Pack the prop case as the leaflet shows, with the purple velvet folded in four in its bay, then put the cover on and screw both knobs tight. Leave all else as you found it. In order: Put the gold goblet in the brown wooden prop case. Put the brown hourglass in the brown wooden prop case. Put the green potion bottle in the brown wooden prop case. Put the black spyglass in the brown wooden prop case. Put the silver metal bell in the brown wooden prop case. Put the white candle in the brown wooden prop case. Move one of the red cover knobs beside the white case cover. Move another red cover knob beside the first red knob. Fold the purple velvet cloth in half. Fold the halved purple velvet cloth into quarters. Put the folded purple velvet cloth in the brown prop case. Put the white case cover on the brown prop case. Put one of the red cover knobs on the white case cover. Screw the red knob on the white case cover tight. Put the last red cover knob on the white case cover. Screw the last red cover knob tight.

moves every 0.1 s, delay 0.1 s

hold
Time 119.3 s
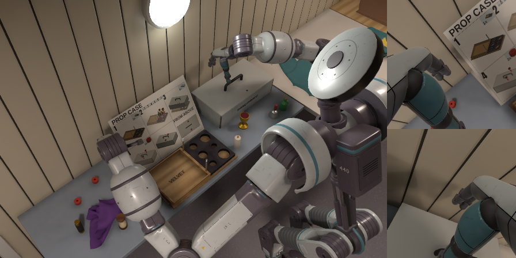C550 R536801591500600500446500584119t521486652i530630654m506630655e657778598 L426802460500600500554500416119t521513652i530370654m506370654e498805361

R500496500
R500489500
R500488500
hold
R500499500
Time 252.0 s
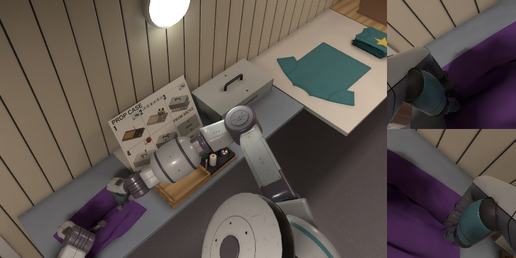C550 R428851442501600500422501562000t521543654i530561654m506559654e549752463 L392852395501600500580499439000t521456655i530436655m505438655e391791265

Lt503470489i499518492m501509495
Rt502527490i494486494
R499497501i492487494 L498497500
R499484501 L498484500i493511495
R499472500i495486494e504482501 L499471501t504473490
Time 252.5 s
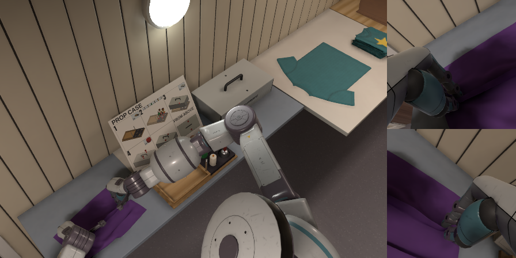C550 R428850443501600500422501562000t520545654i532560654m506559654e549752463 L391851395501600500580499439000t520454654i536443653m505438655e391791265

R501467500i499484493e505479501 L501467499
R501476499e505486501 L501476499i497515493
Re501495500 L501491500
R499501501i493486494 L499500501
Li493510495
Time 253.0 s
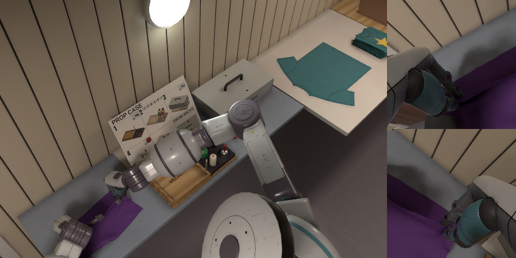C550 R428839442500600500422500562000t521545654i536559654m506559654e551745464 L391839395501600500580499439000t520453654i536443653m505438655e390786265

hold
R501499499i501482493 Li493511495
Li495514494
R500499499
hold
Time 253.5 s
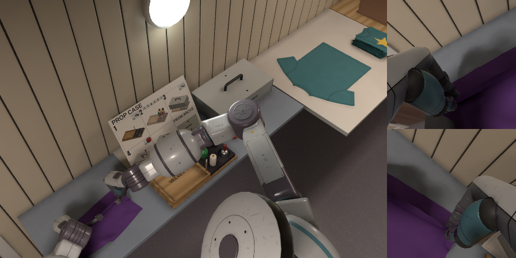C550 R428839442500600500422500562000t519545654i525562654m506559654e551745464 L391839395501600500580499439000t516453653i528439654m505436656e390786265

Li502516493m502512494
hold
hold
hold
hold
R500480500500502500500 L497480504500503500500
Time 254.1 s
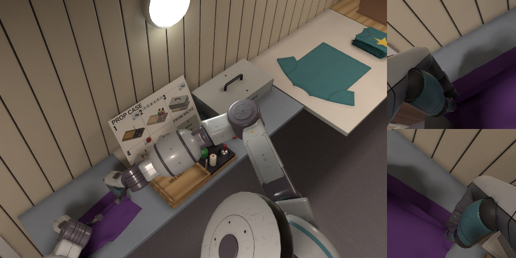C550 R427839442500600500422500562000t519545654i526562654m506559654e551745464 L391840395501600500580499439000t515453653i527439654m506435656e390786265

R499460501499504499500e503477499 L493460508500505500500e494482506
R496452504499504499500e500471498 L489452512500506500500e493477510
R493458506499504499500e496476497 L486458515499506499500e494481513
R486466513500505499500e492482496 L479465523499505499500e495486519
R481474519500505499500e488487495 L474473528500505500500e497489523
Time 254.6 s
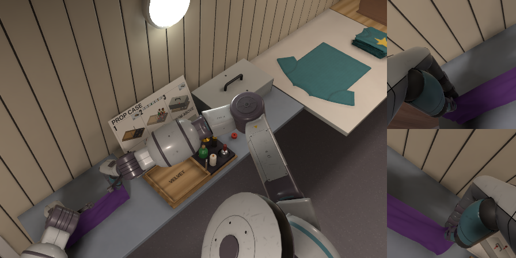C550 R425819444501600499426502567000t519545654i526562654m506559654e551735463 L386820401501600499574498432000t515453653i527439654m506435656e387778268

R482483519500505500500e488493496 L476483527500505500500e498493521
R487492513500504500500e490497497 L483492519501504500500e499495513
R501512498e497506500 L499511502e501505499
R514527485e504512503 L512527486e503512484
R524535476e509516504 L522536475e504515475
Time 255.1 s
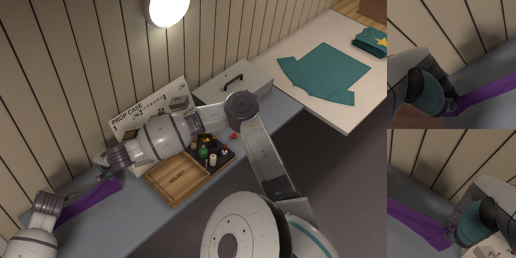C550 R420817449502600498431502572000t519545654i526562654m506559654e546732461 L378817409502600499569498428000t515453653i527439654m506435656e386775277

R526532473e510515504 L526533472e504513473
R527532471e509515504 L527532471500500500500e504511473
R527533471e507517503 L527533471e505511474
R526531472e507516503 L526531472e506510475
R526531472e505517502 L526531472e506509477
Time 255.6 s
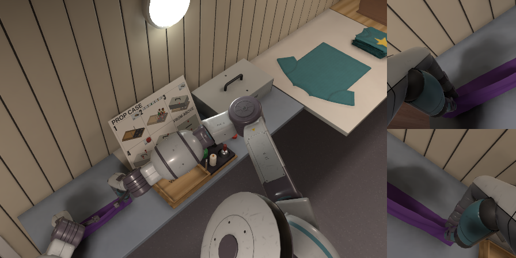C550 R434834435501600499431501572000t519545654i526562654m506559654e551741464 L392835394501600500569499428000t515453653i527439654m506435656e389782262

R524528474e503517501 L525528475
R522524476e503515501 L522524477
R520519479e503511501 L520519480
R517516482e501511500 L517517482
R509509490e501508500 L510509490
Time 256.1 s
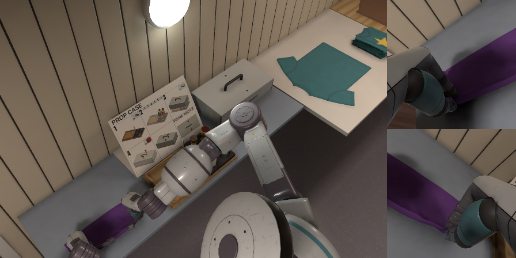C550 R447847422501600499431501572000t519545654i526562654m506559654e553749464 L405848382501600500569499428000t515453653i527439654m506435656e392786251

R503504497e500502500 L503503496
hold
hold
hold
hold
R500501500 L499501500
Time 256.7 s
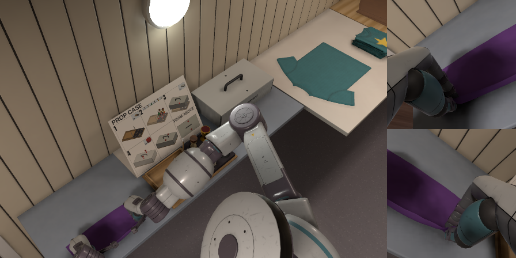C550 R448849420502600499431502572000t519545654i526562654m506559654e553751464 L406849380502600499569498428000t515453653i527439654m506435656e392787249

R499502501
hold
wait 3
R502501499500501500500t504523492i503485494m500496497 L501500499t509477492i501513495m501510495
R504501497t503511496i503499499m500506499 L503500497500501500500t507490496i502500499m500500497
R504500495t502496499i502513500m499518501 L504500496t507506499i502486501m500488498
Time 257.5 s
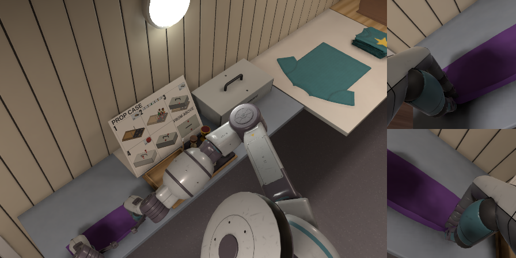C550 R448849420502600499431502572000t520544654i527562654m506559654e553751464 L406850380502600499569498428000t515453653i527439654m506435656e392787249

R504500495t501491500i501518500m500516501 L504500496500500500500t506510500i502480501m500484499
R504500496t501487500i501519499m500516501 L504500496t506513501i501479499m500485500
R504500496t500492500i501510500m500507500 L504500496t501509501i501488499m500493500
R503500496t500498500i500502500 L504500496t500503500i500497500
R503500496 L504501496
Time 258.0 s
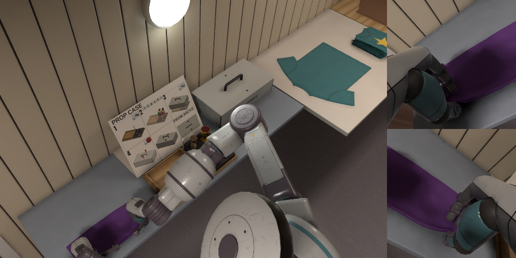C550 R450849418501600499431502573025t522535653i530582654m506580654e554752465 L408850378501600499569498428025t522465653i530418654m506419654e393787247

L503501497t500499500
R501500499 Li500501500
hold
hold
hold
R501487499t500499500i500501500m500501500e502489501 L501487499t500501500i500499500m500499500
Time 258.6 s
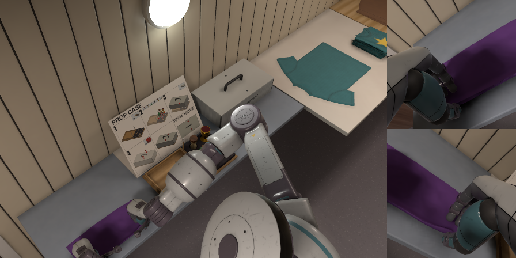C550 R451849417502600499431502573024t522536653i530580654m506580654e554752465 L409850377502600499569498428024t522464653i530420655m506419654e393787246

R502475498500499500500t500495500i500505500m500505500e504482501 L501474497500501500500t500505500i500495500m500496500
R501469498500495500500t500492500i500508500m500508500e509479502 L498470498500508500500t500508500i500492500m500492500
R500472499500492500500t500489500i500510500m500510500e512481502 L495474499499516500500t500511500i500490500m500490500
R497473503500489500500t500489500i500511500m500511500e515480502 L491476502500524500500t500511500i500489500m500489500
R495474505500486500500t500489500i500510500m500511500e516480501 L486477503500529500500t500511500i500490500m500490500
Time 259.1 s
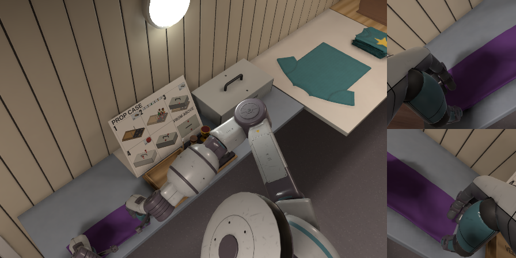C550 R452838416501600499427501568039t522528653i530588654m506588654e557744465 L409839376501600499560498420039t521472653i530412655m506412654e392780243

R495476505499485500500i500507500m500507500e517479501 L485479503500531499500t500507500
R494474505499485500500 L485477504501531499500
R495475505500485500500 L485478503501531499500
R494473505500485500500 L484477503500531500500
R495475506499485500500 L484478504500531499500
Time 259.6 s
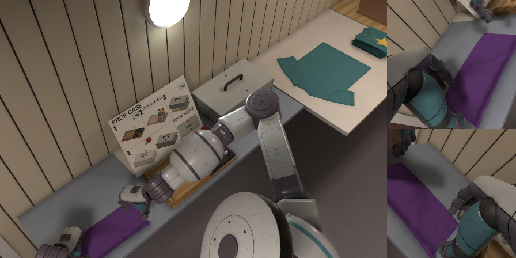C550 R449824419502600500411501546060t521518653i530598654m506598654e565733466 L402827377500600498508498400059t521482653i530402655m506402654e391770238

R495477505499486500500e512483498 L486479504500529499500e496498508
R496485503499492500500 L491487503500519499500e496495510
Le498497506
R500500500500500500500
hold
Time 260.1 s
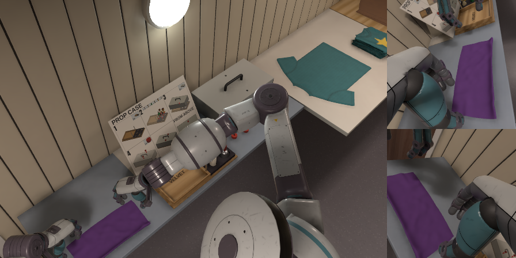C550 R447814420502600499404502528060t522518653i530598654m506598654e570727465 L396819379500600499468499405059t521482653i530402655m506402654e389768243

R504500503 L502502502500501500500
R520493516500504501500 L512511514500507500500
R537486531500508501500e550499500 L523522526500514500500
R546484539500510501500e559497497 L531527533500518500500
R547484540500510501500e561498494 L531527534500518500500
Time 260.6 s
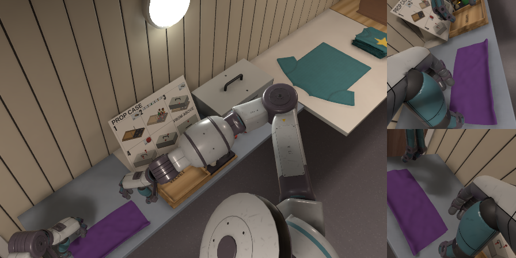C550 R455812427501600500406501534060t522518653i530598654m506598654e581727465 L401824384500600499459499409059t521482653i530402655m506402654e388772250

R546484538500511500500e560503492 L530528533501518500500
R545486538500512500500e557506489 L529529531501517500500
R545490539500515500500e552506487 L526528529501516500500
R546493540500517499500 L523529526500515500500
R547493540500518499500 L515530516500509500500
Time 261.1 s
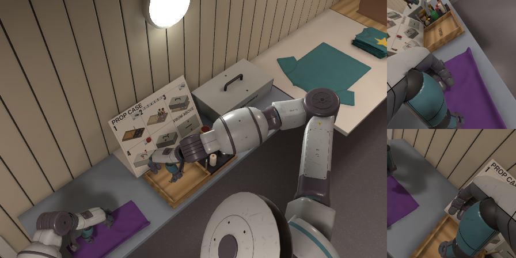C550 R479804448499600500416499554060t522518653i530598654m506598654e613729461 L416839401500600500431500427059t521482653i530402655m506402654e388783273

R547494540500518499500e542513484 L506531506
R546494539501518499500e540511483 L500525500
R546493539501518499500e537510482 L499519499
R547495540501518499500 L500512499
R546494542501518499500
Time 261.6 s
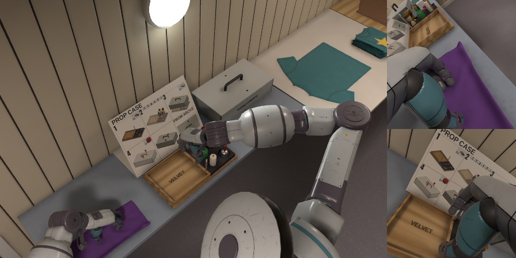C550 R505801470499600500438500578060t522518653i530598654m506598654e637736452 L420852406500600500426500433059t521482653i530402655m506402654e390790280

R545496542500518499500 L499508500
R545495541500518499500 Lm500499501
R546495541500519499500 Li500499500
R542495539501517499500 Li500498500
R526497525501511499500
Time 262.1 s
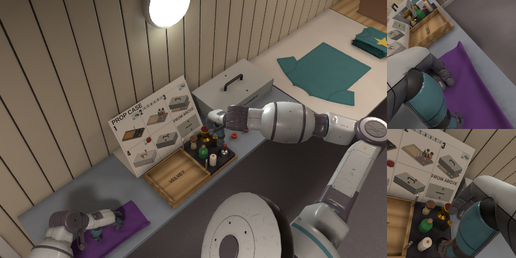C550 R530798491499600499468500595060t522518653i530598654m506598654e653744442 L421852406500600500426500433060t521483653i530403654m506402654e390790280

R508499510
Lm500498501
hold
hold
Li501499501m500498501
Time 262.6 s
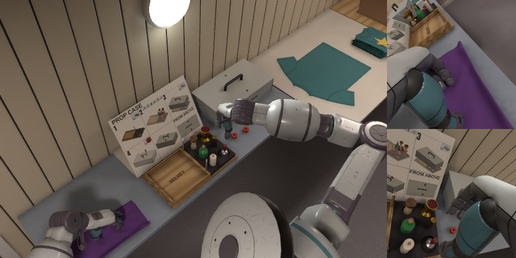C550 R537797498499600500477500597060t522518653i530598654m506598654e655745441 L420852406500600500426500433060t521483653i530402654m506402654e390790280

R499501502
R498501503
Lt501499500i500498500
hold
hold
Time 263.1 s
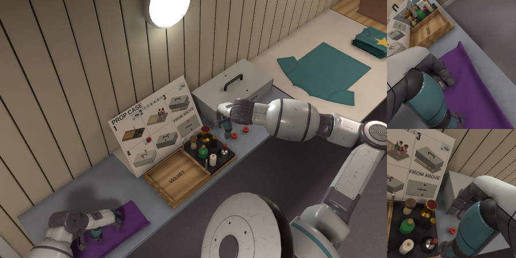C550 R537797498500600500477500597060t522518653i530598654m506598654e655745441 L420852406500600501426500433060t521482653i530402655m506402655e390790280

Lt500496500i500504500m500503500
L499508499499501500500t500495500i500505500m500505500
Li500505500
Li500505500m500505500
L499508499t500495500i500505500m500505500
Li500505500m500505500
